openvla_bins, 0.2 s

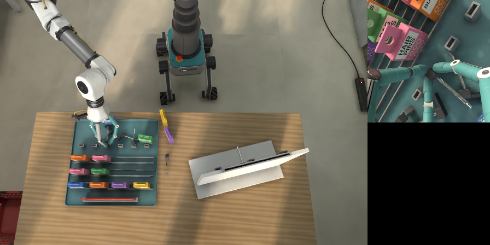R -314 85 1114, 0 76 66, -1 -66 76, 11, tips 0 -9 199, 12 7 199, -11 6 199. Base. Camera 1139, 0 -30 -95

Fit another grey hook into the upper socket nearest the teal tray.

128 128 128 128 128 128 15 128 137 124 116 122 123 139 122 123 128 128 128
